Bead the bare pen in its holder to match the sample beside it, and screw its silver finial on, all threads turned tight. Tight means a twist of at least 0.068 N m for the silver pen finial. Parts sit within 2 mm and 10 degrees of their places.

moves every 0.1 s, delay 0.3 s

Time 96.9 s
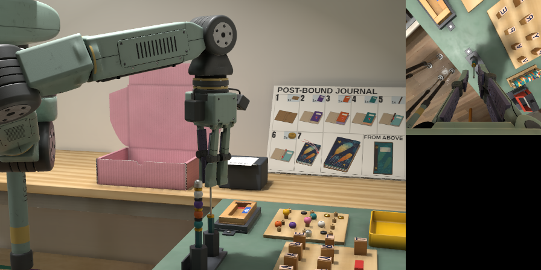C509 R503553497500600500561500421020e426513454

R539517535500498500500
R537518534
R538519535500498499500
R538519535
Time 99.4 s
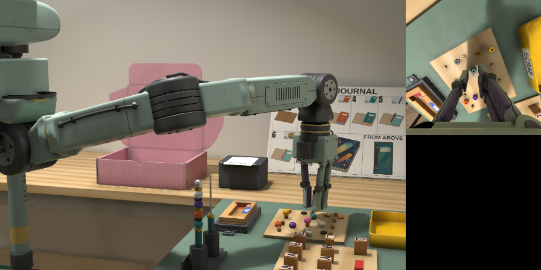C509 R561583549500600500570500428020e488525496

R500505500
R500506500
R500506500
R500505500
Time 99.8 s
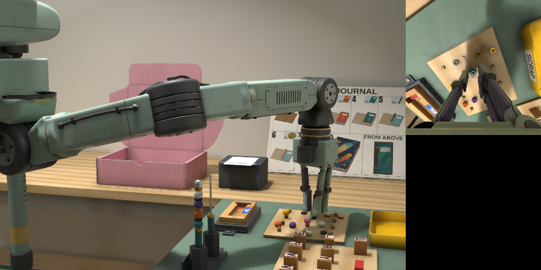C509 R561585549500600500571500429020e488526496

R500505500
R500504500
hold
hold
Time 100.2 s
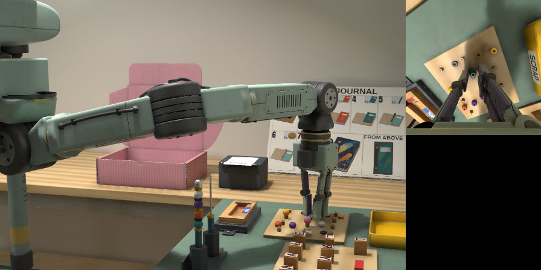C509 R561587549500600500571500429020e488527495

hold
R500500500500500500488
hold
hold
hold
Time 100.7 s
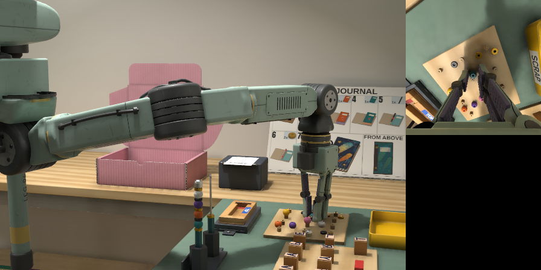C509 R561588549500600500571500429020e488528495

hold
hold
R500495500
R500485500
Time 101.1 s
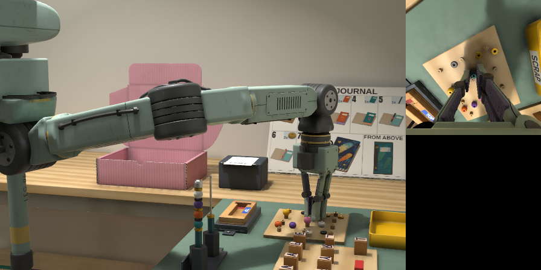C509 R561588549500600500571500429012e488528495

R495475496
R487470488500501500500
R478467479
R470468472501502501500
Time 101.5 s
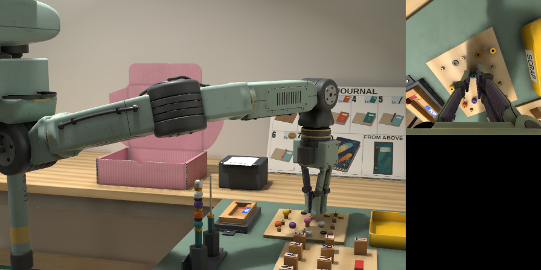C509 R561585549500600500571500429012e488527496

R466469468500503501500
R465471468500503501500
R464470467
R466470468500502502500
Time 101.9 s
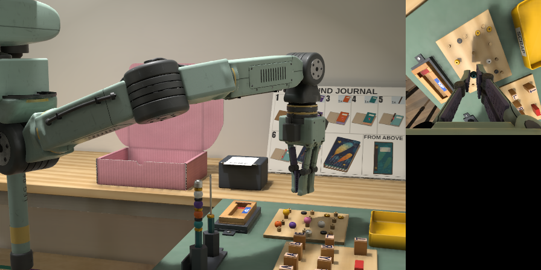C509 R551570539501600500569500428012e480519486

R465470467500503502500
R465470468500503501500
R464472467500502501500
R464474466500502501500
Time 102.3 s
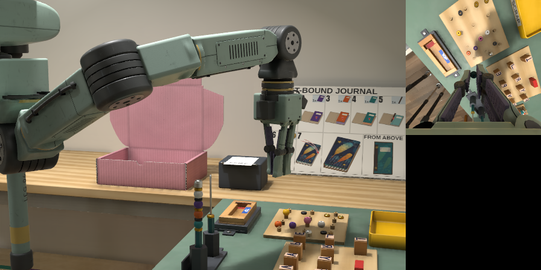C509 R535557526501600500566500425012e465511474

R463480465500503501500
R461487464500503501500
R464494466
R471499473500501501500
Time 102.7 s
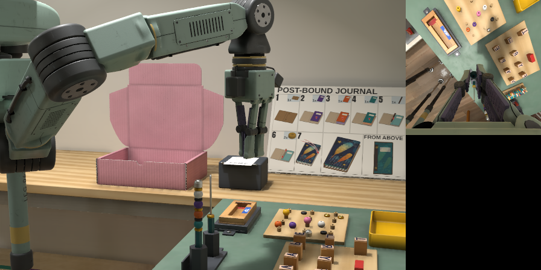C509 R520546512501600500564499423012e448506465

R479504480500501501500
R487508488500501501500
R493508494
hold
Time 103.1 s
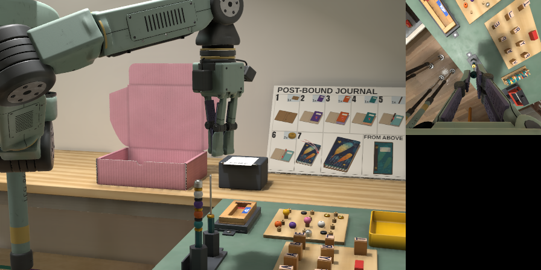C509 R506543500501600500562500421012e430507457

hold
hold
hold
hold
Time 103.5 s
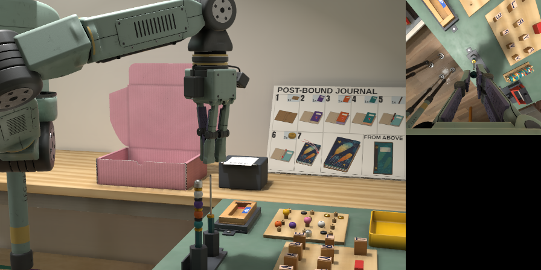C509 R503546497500600500561500421012e426509455

R500502500
R501504499
R501505499
R500505500
R499505500
R500505500
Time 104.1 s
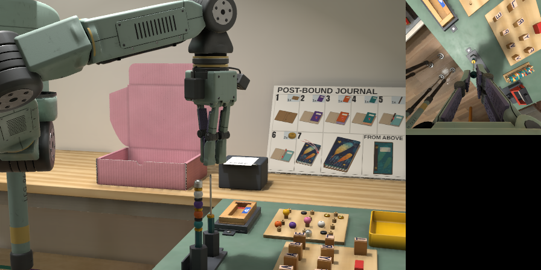C509 R503547497500600500561500421012e426509455

R500505500
R500505500
R500506500
R500505500
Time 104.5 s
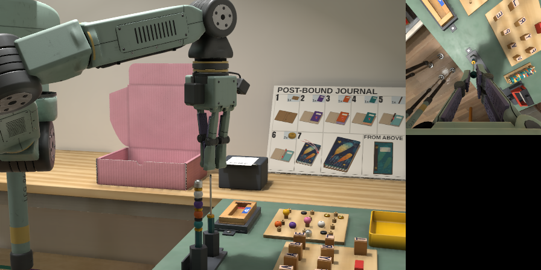C509 R503549497500600500561500421012e426510455

R500505500
R500505500
R500504500
hold
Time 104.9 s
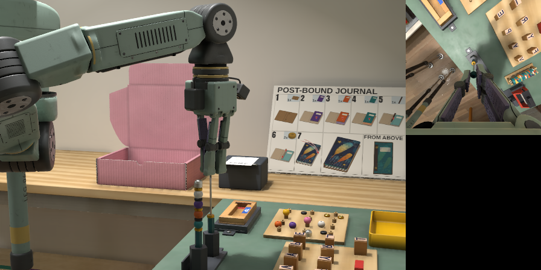C509 R503551497500600500561500421012e426511454

hold
R500500500
hold
R500504500
R500511500
R500518500
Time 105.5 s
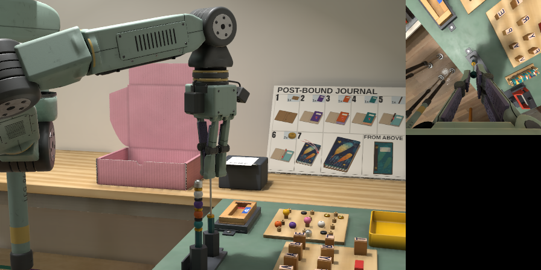C509 R503553497500600500561500421012e426512454

R500523500
R500525500
R500526500
R500521500
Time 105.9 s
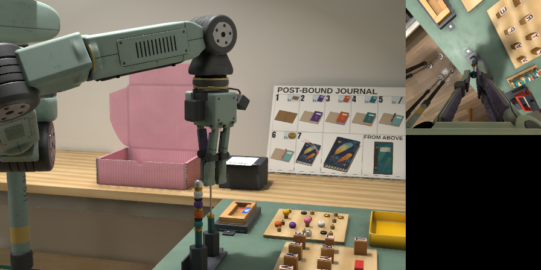C509 R503557497500600500561500421012e426514453

R500515500
R500509500500500500510
R500503500500500500508
hold
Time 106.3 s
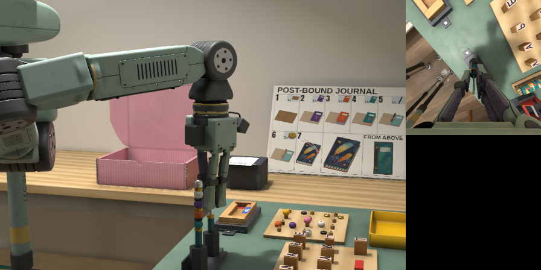C509 R503567497500600500561500421012e425519451

hold
hold
hold
R500491500
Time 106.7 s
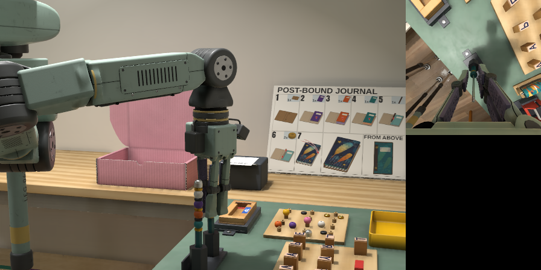C509 R503570497500600500561500421020e425520451

R500480500
R500467500
R500460500
R501457502
R503462504
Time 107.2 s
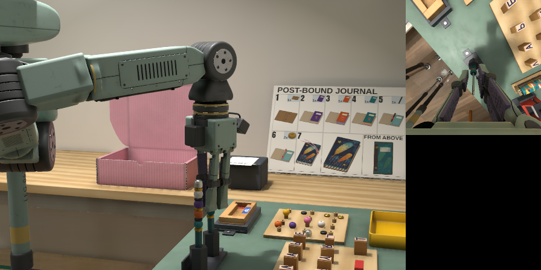C509 R503567497500600500561500421020e425518451

R509478510500504501500
R516493516500509501500
R523506524500512500500
R528512530500514499500e537505510
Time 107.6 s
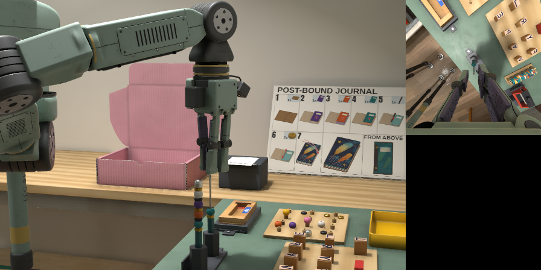C509 R503549497500600500561500421020e427510455

R531516534500516500500e543509513
R534518536500517500500e543505518
R535518538500518499500e545511520
R536518539500518499500e545512523
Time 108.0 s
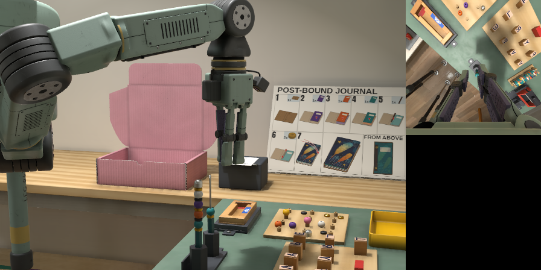C509 R513549507500600500547500412020e438508460

R536519538500518499500e540507527
R535517538500518499500
R535517538500518499500
R536518537500518499500
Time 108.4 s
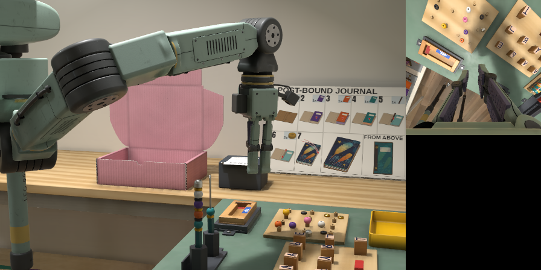C509 R528557523499600500523500403020e458512468

R535518537500517499500
R534517537500517499500
R529514531500516499500
R523513525500514499500
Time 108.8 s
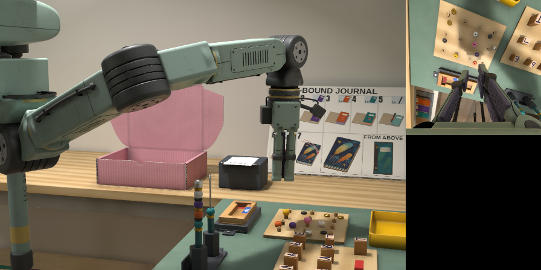C509 R543564538499600500496500400020e474513482

R517513519500512498500
R511514515500511499500
R506519513500510499500
R502524512500509499500
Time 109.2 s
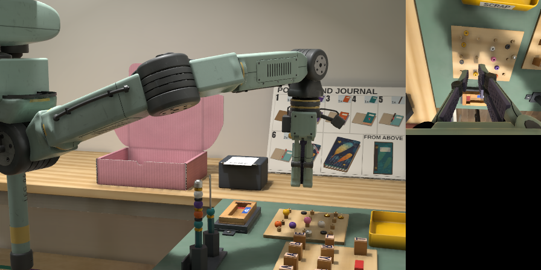C509 R556571552499600500473500404020e485517497

R498522509500507499500
R497515505501505500500
R497507501
R499502500500501500500
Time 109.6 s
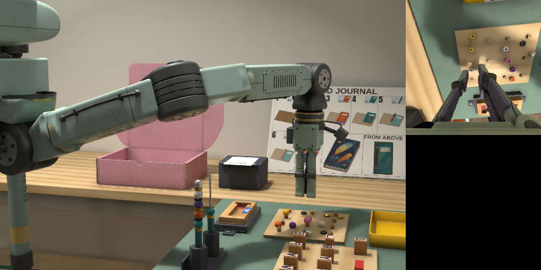C509 R559579558499600500459499409020e489520502

hold
hold
hold
R500501500
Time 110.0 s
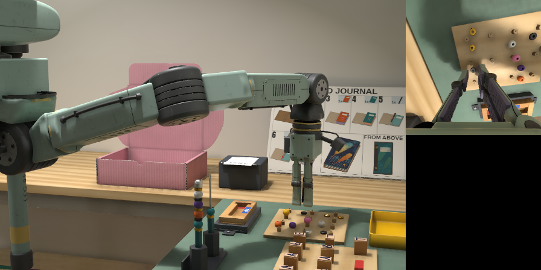C509 R558583559499600500454500411020e489522501

R500504500
R500506500
R500506500
R500506500
R500506500
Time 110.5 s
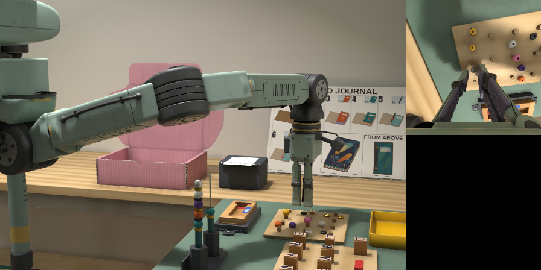C509 R558583559500600500454500411020e489522501

R500506500
R500505500
R500504500
R500503500
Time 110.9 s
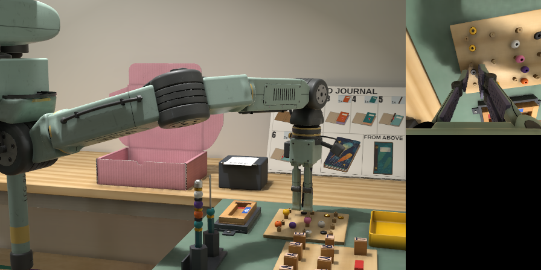C509 R558586559499600500454500411020e489523501

R500503500
R500503500
R500502500
R500500500
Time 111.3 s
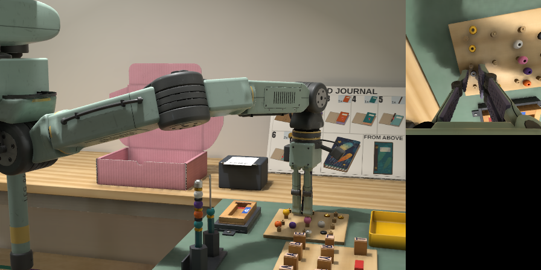C509 R558588559500600500454500411020e489524501

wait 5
R500500500500500500487
hold
hold
hold
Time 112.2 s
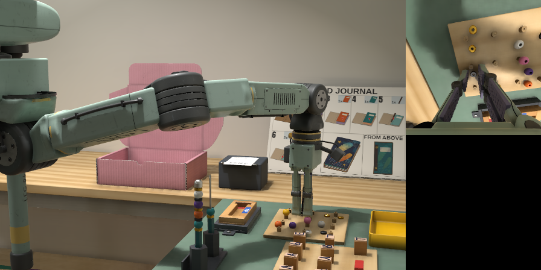C509 R558589559500600500454500411020e490524501

hold
hold
hold
R500492500
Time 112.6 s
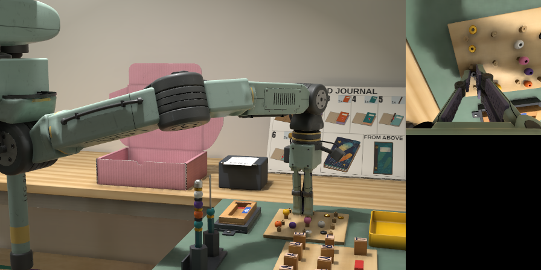C509 R558589559500600500454500411011e490524501

R499482500
R497476498500499500500
R495477494500497500500
R490480487500493500500
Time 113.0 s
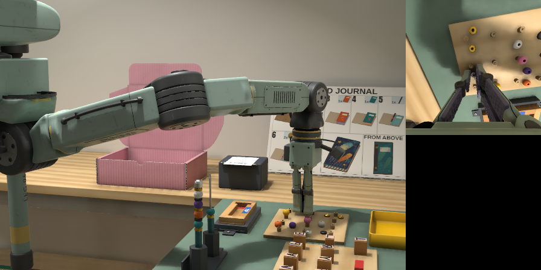C509 R558587559499600500454500411011e489524501

R484481480500490500500
R478479473500486500500
R473476468500483501500e477493466
R470474465500481501500e477502463
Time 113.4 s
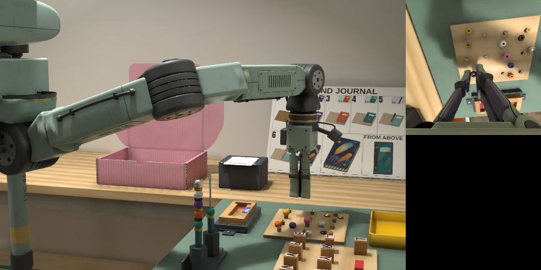C509 R555577555500600500461500408011e486519498

R469473464500480501500e475501465
R470473463500481501500e472496469
R470472464500481501500
R469472464500480501500
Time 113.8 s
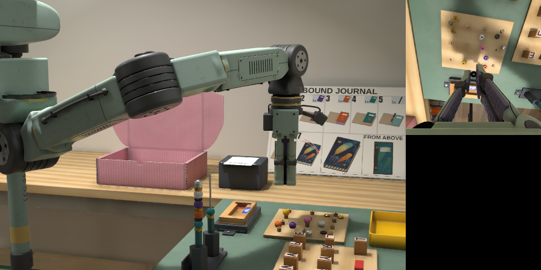C509 R544568544501600500482500402011e477516484

R469472463499480501500
R471475465499481501500e469494479
R473477468500482501500e470493482
R476482471500484502500
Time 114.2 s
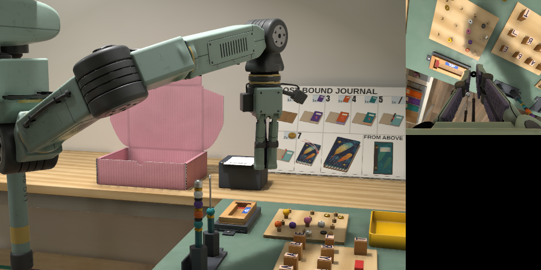C509 R529554527501600501514500401011e463514471

R477486472500485501500
R475492470500486501500
R472496466500486501500
R473498468500486501500e468507484
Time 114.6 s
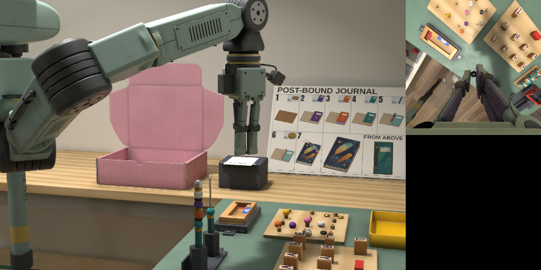C509 R519546515501600500536500407011e450512463

R478501474500487501500e468498490
R485505484500492501500e475494495
R491508491e483495497
R496507496e491498498
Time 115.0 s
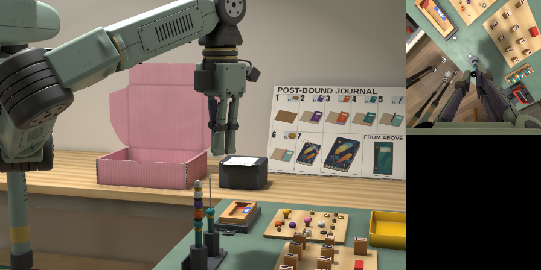C509 R506543500500600501557500418011e437515455

hold
hold
hold
hold
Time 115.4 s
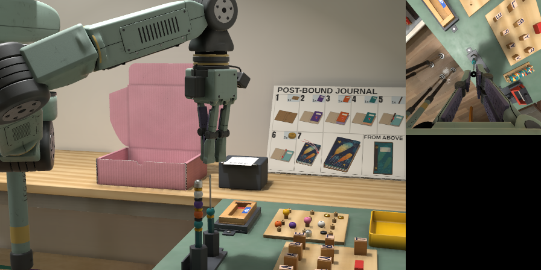C509 R503546497500600501561501421011e428513454

R500501499
R499503499
R499505499
R500505499
R500505500
R500505500
R500506500
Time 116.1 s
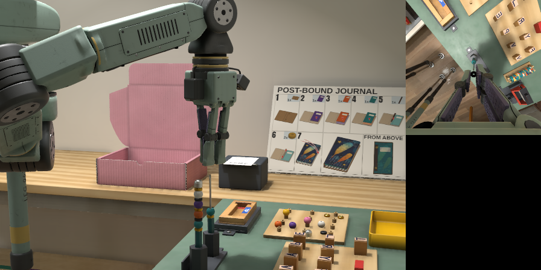C509 R502547496500600500561501421011e428514453

R500506500
R500506500
R500505500
R500505500
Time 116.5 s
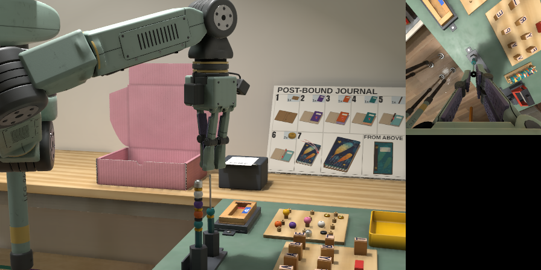C509 R502549496500600501561501421011e428515453

R500505500
R500504500
R500502500
hold
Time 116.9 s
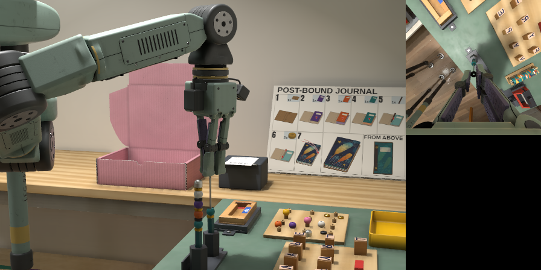C509 R502552496500600501561501421011e428516452

hold
R500509500
R500519501
R500526501
